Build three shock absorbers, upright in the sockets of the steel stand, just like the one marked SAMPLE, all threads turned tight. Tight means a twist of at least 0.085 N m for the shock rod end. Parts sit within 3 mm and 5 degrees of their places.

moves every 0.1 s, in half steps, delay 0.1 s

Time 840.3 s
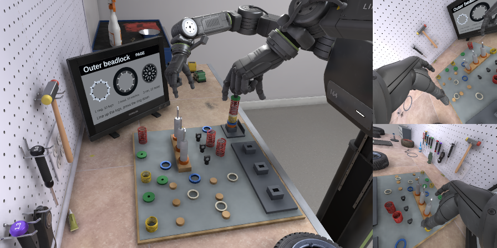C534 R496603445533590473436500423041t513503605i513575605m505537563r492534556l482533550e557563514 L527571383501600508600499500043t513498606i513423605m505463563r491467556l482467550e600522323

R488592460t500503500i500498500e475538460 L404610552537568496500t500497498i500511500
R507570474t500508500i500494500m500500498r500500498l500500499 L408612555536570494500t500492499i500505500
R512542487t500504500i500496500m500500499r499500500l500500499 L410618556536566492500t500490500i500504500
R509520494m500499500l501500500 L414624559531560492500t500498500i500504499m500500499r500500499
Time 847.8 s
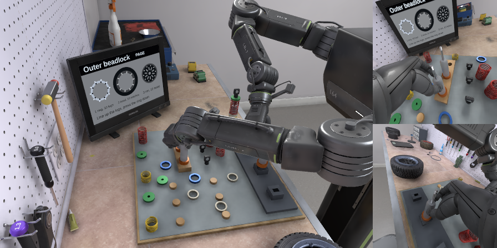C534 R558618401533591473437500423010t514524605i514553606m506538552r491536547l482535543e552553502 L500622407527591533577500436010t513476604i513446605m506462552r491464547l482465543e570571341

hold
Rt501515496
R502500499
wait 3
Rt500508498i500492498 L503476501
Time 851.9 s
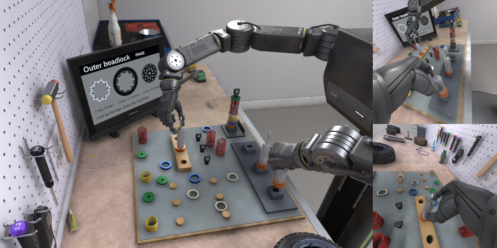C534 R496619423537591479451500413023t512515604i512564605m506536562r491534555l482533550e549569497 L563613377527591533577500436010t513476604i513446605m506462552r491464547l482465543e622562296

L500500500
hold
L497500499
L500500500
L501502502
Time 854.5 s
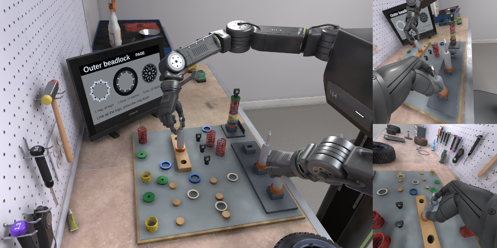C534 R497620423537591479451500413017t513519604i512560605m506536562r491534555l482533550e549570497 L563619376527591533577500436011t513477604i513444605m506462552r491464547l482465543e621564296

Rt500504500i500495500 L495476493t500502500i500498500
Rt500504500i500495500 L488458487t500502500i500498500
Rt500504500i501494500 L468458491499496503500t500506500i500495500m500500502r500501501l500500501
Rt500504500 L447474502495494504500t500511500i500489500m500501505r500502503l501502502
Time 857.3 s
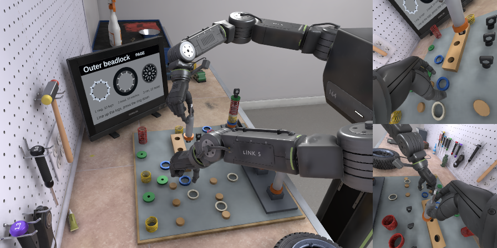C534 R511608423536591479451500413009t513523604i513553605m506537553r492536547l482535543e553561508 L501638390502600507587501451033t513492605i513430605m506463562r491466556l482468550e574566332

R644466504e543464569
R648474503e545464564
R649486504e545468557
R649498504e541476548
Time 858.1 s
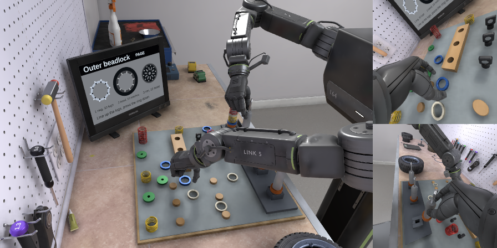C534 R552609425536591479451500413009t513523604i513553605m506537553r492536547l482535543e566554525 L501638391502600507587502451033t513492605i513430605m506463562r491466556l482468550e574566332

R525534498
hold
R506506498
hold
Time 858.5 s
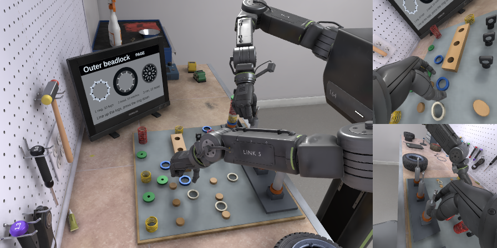C534 R554613425537591479451500413009t513523604i513553605m506537553r492536547l482535543e566555525 L501638391502600507587502451033t513492605i513430605m506463562r491466556l482468550e574566332

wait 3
R502500499
R501500497
L504498498
hold
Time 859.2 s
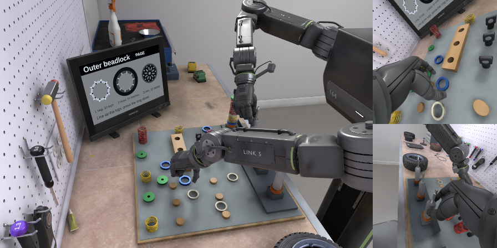C534 R554613424537591479451500413009t513523604i513553605m506537553r492536547l482535543e565555525 L501638391502600507587502451033t513492605i513430605m506463562r491466556l482468550e574566332

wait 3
R502500499
R503502497
hold
hold
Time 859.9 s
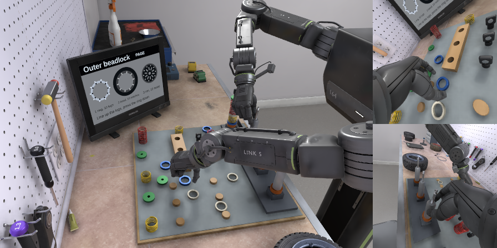C534 R554613424537591479451500413009t513523604i513553605m506537553r492536547l482535543e565555524 L501638390502600507587502451033t513492605i513430605m506463562r491466556l482468550e574566332

R502502499
R502506499
R502508499
R504508498
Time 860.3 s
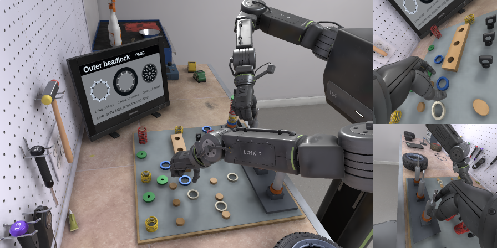C534 R554614424537591479451500413009t513523604i513553605m506537553r492536547l482535543e565556524 L501638390502600507587502451033t513492605i513430605m506463562r491466556l482468550e574566332

R504506498
R504506498
R502504499
R502504499
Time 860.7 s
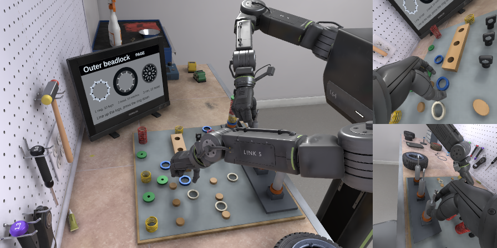C534 R554615424537591479451500413009t513523604i513553605m506537553r492536547l482535543e565556524 L501638390502600507587502451033t513492605i513430605m506463562r491466556l482468550e574566332

hold
R502504499
R502506499
R503510501t502514496
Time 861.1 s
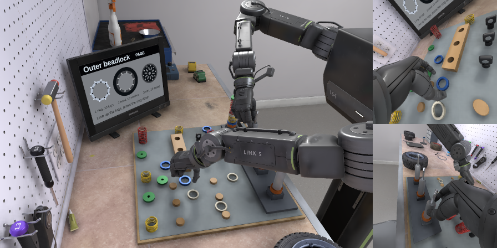C534 R554616424537591479451500413009t513524604i513553605m506537553r492536547l482535543e565557524 L501638390502600507587502451033t513492605i513430605m506463562r491466556l482468550e574566332

R504512500
R504512500e495500493
R504510498
hold
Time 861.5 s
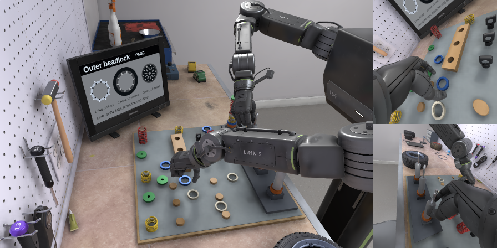C534 R554618424537591479451500413009t513524604i513553605m506537553r492536547l482535543e564557523 L501638390502600507587502451033t513492605i513430605m506463562r491466556l482468550e574566332

hold
hold
Rt502510497i502490497 L503512501t500497500i500503500
Rt500504499i500496499 L503522503t500495500i500505500
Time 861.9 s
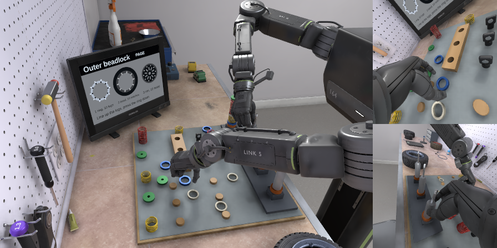C534 R554619424537591479451500413010t513523604i513553605m506537553r492536547l482535543e564557523 L501639390502600507587502451031t513491605i513431605m506463562r491466556l482468550e574566332

Rt500499500i500501500 L503528503i500505500
R500494500500498500500t500499500i500501500 L503524503t500496500i500505500
R493476505t500498500i500502500 Lt500496500i500505500
R484452509501498502500t500498500i500502500 Lt500496500i500505500
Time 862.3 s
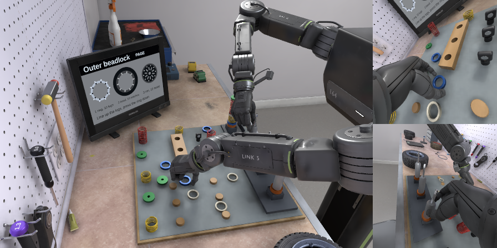C534 R553618424537591479452500412012t513521604i513555606m506537553r492536547l482535543e564557524 L501642391502600507587502451025t513487605i513437605m506463562r491466556l482468550e574568333

R467426505506492510500t500494500i500507500m500500501r500499501l500499501 L504504498t500496500i500505500
R453408495511486521500t500489500i500511500m500499505l500500502 Lt500495500i500505500
R440396485515478533500t500491500i500510500m500499506r500499503l500499503e486444467 Lt500495500i500505500
R435394479518474538500m499499506r500499506e483440457 Li500505500
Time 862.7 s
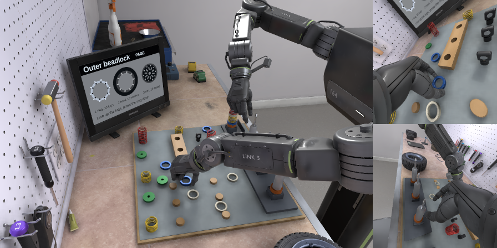C534 R547605425530594486457500409026t513513604i513565606m506536557r492535549l481535545e564552522 L502642391502600507587501451022t512486605i513442606m506463562r491466556l482468550e574568333

R442412480513478532500m499500505r500499505l501498504e483454459 Lt500496499i500503499
R456440483508486520500r500499504e487470468 Lt501491498i501507498m500500499r500500499l500499499
R475468491r500499502l501499503 Lt501485497i502512496m500500497r500500497l501500498
hold
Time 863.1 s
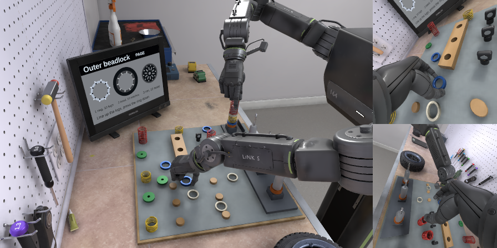C534 R538593422517598494467500406029t513511604i513567606m505536562r492534554l482533549e562545517 L502642391502600507587501451020t513486604i513444605m506463561r491466554l482467549e574569333

Rr500500501 Lm500500497l501500498
Rl500500501 Lm500500497r500500498l500500498
Lr500500498l500500498
Lm500500497r500500498l500500498
R488508496t500497500i500503500 L504490498501502502500t501486498i501509498r500500498l500500498
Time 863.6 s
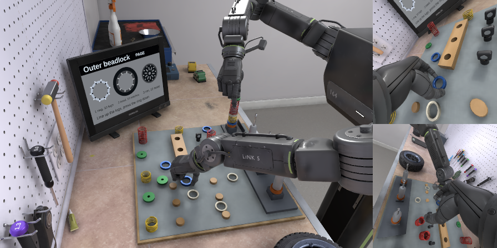C534 R537593422516598494467500406029t513511604i513567606m505536562r492534555l482533550e562545517 L502642391502600507587501451020t513486604i513444605m506463557r492466551l482467546e574569333

R468522489501500502500 L508466499501504502500t500488498i500508498m500500498r500500498
R440542481 L526434494501510502500i500507499m500500498r500500498l500499498e518462471
R419562475500500504500 L552408490500520500500t500490499i501508498m500500498r500499498e532448452
R404578470500500506500 L580398485500530500500t500491499e549446435
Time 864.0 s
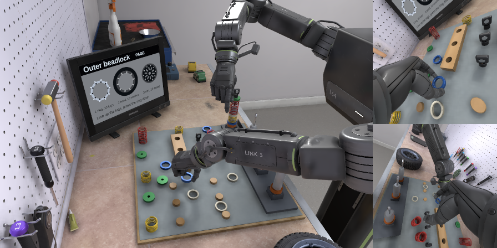C534 R529598420516599494467500406033t513508604i513570606m505536562r492534555l482533550e558548512 L504635390502600507585502447019t512484604i512443605m506463554r492466549l482467544e576564329

R397588469502500510500 L600396481500540500500m500499499l500499499e562452425
R393594466502500510500 L614402478500546500500i501508498r500499499
R391596466503500512500 L620410477501550497500t501492499
R392596468502502510500 L626418475501552497500r500499500
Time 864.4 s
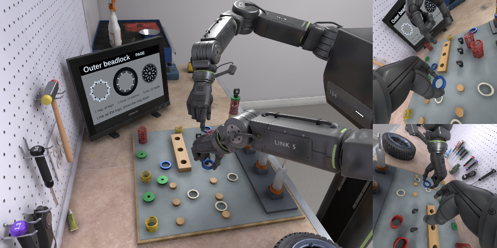C534 R511613414512599495468500405033t513508604i513570606m505536562r492534555l482533550e551557501 L521619387502600506570502429020t512485604i513443605m506462553r492465548l482466543e587557316

R392596468502502510500e468576410 L628422476501552497500
R397594470502502510500e475580400 L632426474499550498500
R402592471e483580388 L634430474499548498500
R419584477500500506500e491574393 L632438474499540498500
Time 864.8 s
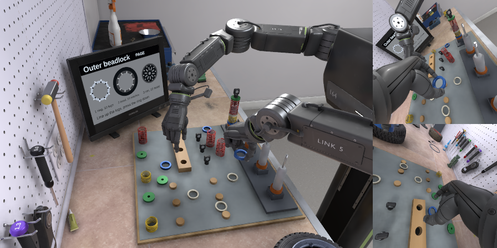C534 R492630408508600497467499406033t513508604i513570606m505536562r492534555l482533550e547570486 L544605382504600505546502411020t512485604i513443605m506462553r492465548l482466543e601555306

R446572483 L628446476501530497500
R473552492 L610464479501520497500
R490528497 L585484485e557502477
L555498493
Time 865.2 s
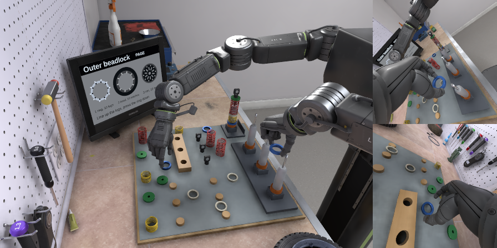C534 R487638407507600496467499405033t513508604i513570606m505536562r492534555l482533550e546578475 L560600378505600505536503407020t512485604i513443605m506462553r492465548l482466543e614556299

L530502499t500492499i501507499m500501501
hold
R501500502
hold
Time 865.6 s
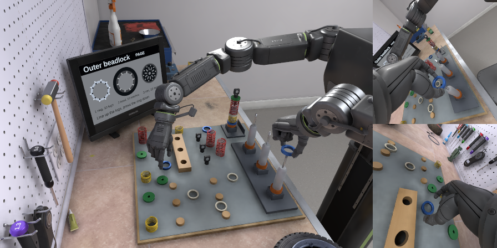C534 R486639407506600496467499406033t513508604i513570606m505536562r492534555l482533550e547578475 L563600378506600505535502406020t512485604i513443606m506463554r492465548l482466543e617556299

hold
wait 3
R502496506 L502500504
hold
hold
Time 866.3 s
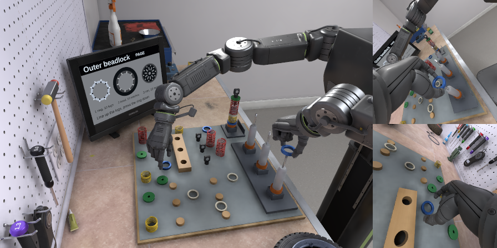C534 R486638407506600496467499406033t513508604i513570606m505536562r492534555l482533550e546578475 L563600378506600505535502406020t512485604i513443606m506463554r492465548l482466543e616556299

hold
hold
R505510502t500504500i500498500 L502522499t501490498i502509497
R505522502t500506500i500496500 L501546497497500499500t501487498i502513496
R505526502i500496500 L502568499t501486497m500499499r500499499
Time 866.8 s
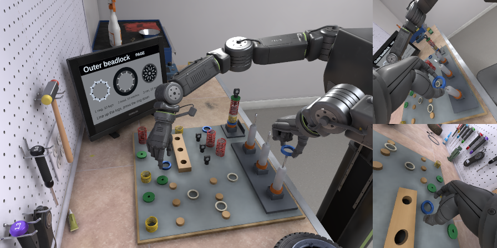C534 R486640407506600496467499406029t513511604i513568606m505536562r492534555l482533550e547579475 L563603378506600504535502406019t512485604i513443605m506463554r492465548l482466543e616557298

R504522500t500505500i500495500 L502572499t501485497i501514496l500499500
Rt500504500i500495500 L503564501
R503506503t500504500i500494500 L503552501502500499500
Ri500494500 L501542502504500490500
